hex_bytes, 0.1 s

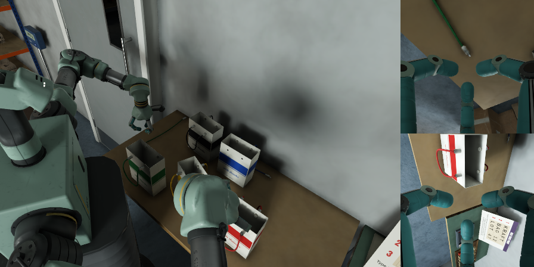R 102 582 339, 33 86 39, 86 -45 25, 40, tips 0 -28 132, 24 14 132, -24 14 132. L -221 837 912, -1 100 -1, 69 0 -72, 26, tips 0 21 133, 18 -10 133, -18 -10 132. Base. Camera 1801, 4 68 73, 100 -6 0

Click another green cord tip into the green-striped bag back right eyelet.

800800800800800800B7C8008008008008008008008008007E27E98627EB80C7CAD14800800800800800800800800800800800800
